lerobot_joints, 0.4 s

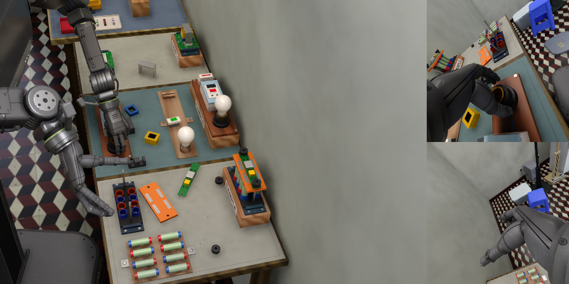R joints 23 128 -19 141 -121 64 15, 425 -429 530, 92 0 -39, -19 -88 -44, 81, tips 13 -10 103, 18 89 104, 3 90 105, -11 90 102, -24 88 86. L joints 24 58 -80 112 27 -26 16, 312 153 42, -2 0 -100, -55 83 1, 62, tips 13 -2 104, 20 -77 106, 5 -77 106, -8 -34 55, -18 -33 50. Torso joints 884. Base. Camera 565 -1099 1339, 3 70 -71, 100 2 6
{"right_j1.pos": 23.2, "right_j2.pos": 127.6, "right_j3.pos": -19.3, "right_j4.pos": 140.7, "right_j5.pos": -120.8, "right_j6.pos": 63.8, "right_j7.pos": 15.5, "right_grip.pos": 100, "right_thumb_x.pos": 12.5, "right_thumb_y.pos": -10.4, "right_thumb_z.pos": 103.3, "right_index_x.pos": 17.8, "right_index_y.pos": 89.0, "right_index_z.pos": 104.3, "right_middle_x.pos": 3.3, "right_middle_y.pos": 89.6, "right_middle_z.pos": 105.3, "right_ring_x.pos": -10.6, "right_ring_y.pos": 89.9, "right_ring_z.pos": 102.2, "right_little_x.pos": -23.6, "right_little_y.pos": 87.9, "right_little_z.pos": 85.8, "left_j1.pos": 23.8, "left_j2.pos": 58.2, "left_j3.pos": -80.5, "left_j4.pos": 111.8, "left_j5.pos": 26.7, "left_j6.pos": -25.7, "left_j7.pos": 16.3, "left_grip.pos": 77, "left_thumb_x.pos": 12.6, "left_thumb_y.pos": -2.0, "left_thumb_z.pos": 104.4, "left_index_x.pos": 19.7, "left_index_y.pos": -76.7, "left_index_z.pos": 105.7, "left_middle_x.pos": 5.4, "left_middle_y.pos": -77.1, "left_middle_z.pos": 105.6, "left_ring_x.pos": -8.1, "left_ring_y.pos": -33.9, "left_ring_z.pos": 55.4, "left_little_x.pos": -17.5, "left_little_y.pos": -33.1, "left_little_z.pos": 50.0, "t1.pos": 884.5, "forward.pos": 0.0, "left.pos": 0.0, "turn_left.pos": 0.0}

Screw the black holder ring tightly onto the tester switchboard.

{"right_j1.pos": 22.9, "right_j2.pos": 127.5, "right_j3.pos": -19.1, "right_j4.pos": 140.6, "right_j5.pos": -121.0, "right_j6.pos": 63.9, "right_j7.pos": 15.6, "right_grip.pos": 100, "right_thumb_x.pos": 12.5, "right_thumb_y.pos": -10.3, "right_thumb_z.pos": 103.3, "right_index_x.pos": 17.8, "right_index_y.pos": 89.0, "right_index_z.pos": 104.3, "right_middle_x.pos": 3.3, "right_middle_y.pos": 89.6, "right_middle_z.pos": 105.3, "right_ring_x.pos": -10.6, "right_ring_y.pos": 89.9, "right_ring_z.pos": 102.2, "right_little_x.pos": -23.6, "right_little_y.pos": 87.8, "right_little_z.pos": 85.8, "left_j1.pos": -9.6, "left_j2.pos": 41.1, "left_j3.pos": -48.2, "left_j4.pos": 117.3, "left_j5.pos": -16.2, "left_j6.pos": -60.6, "left_j7.pos": 67.2, "left_grip.pos": 77, "left_thumb_x.pos": 12.8, "left_thumb_y.pos": -1.5, "left_thumb_z.pos": 104.4, "left_index_x.pos": 19.9, "left_index_y.pos": -77.5, "left_index_z.pos": 105.6, "left_middle_x.pos": 5.5, "left_middle_y.pos": -76.5, "left_middle_z.pos": 105.5, "left_ring_x.pos": -8.1, "left_ring_y.pos": -33.9, "left_ring_z.pos": 55.1, "left_little_x.pos": -17.4, "left_little_y.pos": -33.1, "left_little_z.pos": 50.2, "t1.pos": 884.9, "forward.pos": 0.0, "left.pos": 0.0, "turn_left.pos": 0.0}
